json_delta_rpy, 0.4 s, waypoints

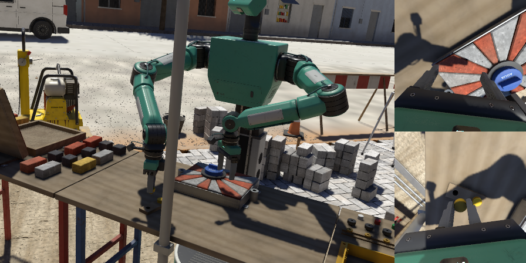R 721 -86 92, 1 -1 -100, -93 -35 0, 26. L 491 117 131, 0 0 -100, -65 -76 0, 91. Base. Camera 1891 610 748, -87 -39 -30, -44 89 9

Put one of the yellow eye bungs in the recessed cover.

{"right": {"position": {"x": -97.9, "y": -11.5, "z": 13.5}, "rotation": {"roll": 0.3, "pitch": 0.2, "yaw": -0.8}, "grip": 0.16}, "left": {"position": {"x": 22.9, "y": 19.6, "z": -2.6}, "rotation": {"roll": -0.4, "pitch": -0.2, "yaw": 41.7}}, "base": {"forward": 0.1, "left": 0.0, "turn_left": 0.0}}
